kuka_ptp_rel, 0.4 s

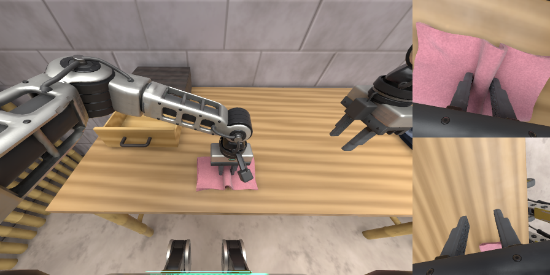R joints 119 80 -110 117 -81 95 -54, 355 -355 967, -1 0 -100, -100 -1 1, 40. L joints 90 1 -107 96 -92 73 96, 343 -68 819, 0 0 -100, -1 100 0, 28. Torso joints 365. Base. Head 0 48. Camera 118 0 1236, 67 0 -74, 0 -100 0

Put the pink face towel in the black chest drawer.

L: PTP_REL {A1 0.06, A2 0.02, A3 -0.02, A4 0.32, A5 -0.17, A6 -0.07, A7 0.36}
L: GRIP(10.1)
